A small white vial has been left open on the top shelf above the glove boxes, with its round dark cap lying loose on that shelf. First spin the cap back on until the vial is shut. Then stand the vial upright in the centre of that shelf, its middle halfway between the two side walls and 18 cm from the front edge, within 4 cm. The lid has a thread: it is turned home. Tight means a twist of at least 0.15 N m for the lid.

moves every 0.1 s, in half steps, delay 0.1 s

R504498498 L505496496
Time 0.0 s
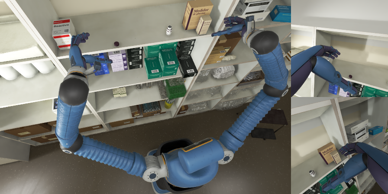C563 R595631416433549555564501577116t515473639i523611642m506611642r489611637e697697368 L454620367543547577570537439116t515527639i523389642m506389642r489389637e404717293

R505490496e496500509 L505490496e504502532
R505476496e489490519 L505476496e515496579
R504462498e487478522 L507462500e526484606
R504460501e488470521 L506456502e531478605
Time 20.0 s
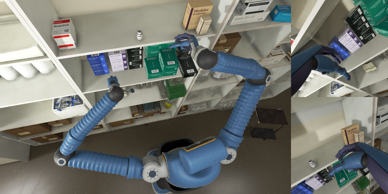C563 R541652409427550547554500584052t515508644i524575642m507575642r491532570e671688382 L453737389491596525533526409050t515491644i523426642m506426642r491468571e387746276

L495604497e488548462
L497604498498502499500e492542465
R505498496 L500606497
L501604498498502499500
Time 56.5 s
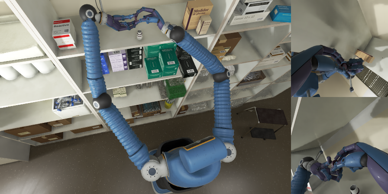C563 R492643445401504489488454588025t515523645i523563642m506564642r491536558e641729412 L484643445599486503487405472045t515488644i524428643m507429643r491469569e436719353

R521492498499502487500e521470488 L463502484510494514500
R534488497499502480500e531454480 L473500476517490521500
R544486499500502473500 L483496471522488528500m499500499
R549488500499504467500 L493496471523488530500
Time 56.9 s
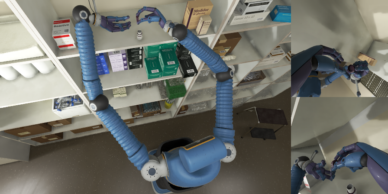C563 R496643446402515490485457589025t515523645i524563642m506564643r491536558e648720408 L476645442600496507499407463046t515489644i524428643m507428643r491468570e431717347

R544494504499504463500 L497498473523488530500
R539498508499504460500 L498498474521486529500
R533500509499504460500 L498500474522486528500
R531502507499504463500 L500500473522486528500
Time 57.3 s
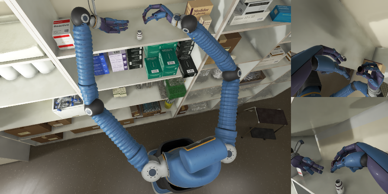C563 R505644447409541492476463590025t514523645i524563642m506564643r491536558e649710403 L475646437597516518523417450046t515489644i524428643m506428642r491468570e425716340

R531502507499504463500 L501498471522484528500
R531502507498504462500 L505496472524486529500
R531502507499506460500 L508496471523488530500
R533506509500506461500 L508498474523488530500e479496468
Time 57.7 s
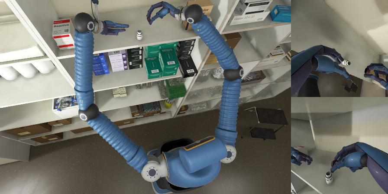C563 R511646449423564493469473591025t514523645i524563642m506564643r491536558e645701398 L474647433590531532544433440046t515489644i524428643m506428642r491468570e419716333

R530506509499504463500 L510498475521490532500e480496469
R528510510498504462500 L509498477520494531500e484498474
R526510511500506461500 L509500480519498533500
R526516508500506461500 L508502481518500534500
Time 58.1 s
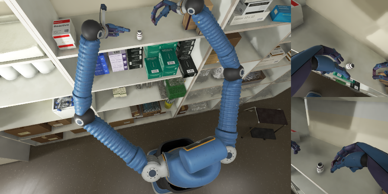C563 R518650452444583495466483592025t514523645i524563642m506564643r491536558e638693392 L474649429579545543561456434046t515489644i524428643m506428642r491468570e415715326

R526518508499504463500 L511498481516502536500
R524520507499504463500 L514496483516504536500
R526526508498504462500 L515498486514506536500
R523534506499504460500 L515500489511510537500
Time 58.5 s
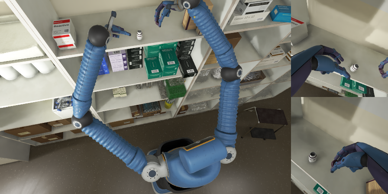C563 R524655454468595495465493594025t514523645i524563642m506564643r491536558e630687388 L475650426566558548568481429046t515489644i524428643m506428642r491468570e414714323

R520542509499504463500 L514498490509512536500
R517546507500504466500 L514498490508512535500
R517546504499504470500 L516498491506512536500e503490495
R512546501499502480500 L516498494505514535500
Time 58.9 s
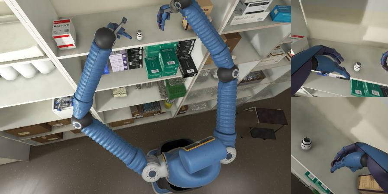C563 R529665456494600494468504595025t514523645i524563642m506564643r491536558e625686386 L476651424552571547564504423046t515489644i524428643m506428642r491468570e415711322

R510544500501500488500 L517496493503516534500
R508532499501500496500 L519498494502516536500
R506518499 L518498495502516536500
R504506498 L515498496502518536500
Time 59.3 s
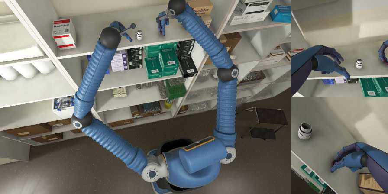C563 R530674457502600494469506595025t514523645i524563642m506564643r491536558e628689389 L478652423537582543551521417046t515489644i524428643m506428642r491468570e417708323

L513500495502518536500
L515500493502516536500e506492499
L516500494502516536500
L517498493500516534500
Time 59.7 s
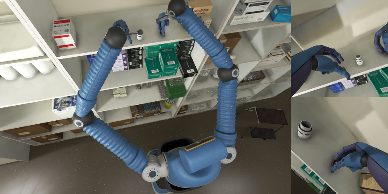C563 R530675457502600494469506595025t514523645i524563642m506564643r491536558e628689389 L479653423520589541533533412046t515489644i524428643m506428642r491468570e419706323

L518500495501516533500
R507498497 L518500495501514530500
L515500496502512526500
L511498495501510520500
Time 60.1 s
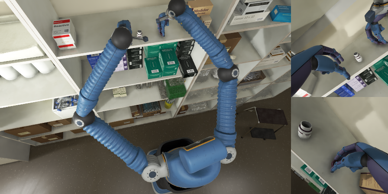C563 R530675457502600494469506595025t514523645i524563642m506564643r491536558e628689389 L481654422503592540514539409046t515489644i524428643m506428642r491468570e420704324

L508498496500508514500
L505498496500504507500
hold
hold
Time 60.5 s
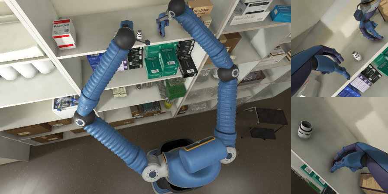C563 R530675456502600494469506595025t514523645i524563642m506564643r491536558e628689389 L481654422497591540507541409046t515489644i524428643m506428642r491468570e421704324

hold
hold
hold
L505496496
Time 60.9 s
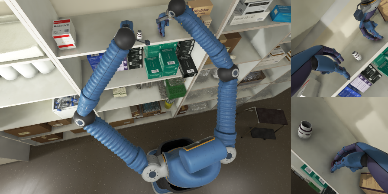C563 R530675457502600494469506595025t514523645i524563642m506564643r491536558e628689389 L482654422497591540507540409046t515489644i524428643m506428642r491468570e421704324

L507496497
hold
hold
Rt500517499m501492497
L505496496
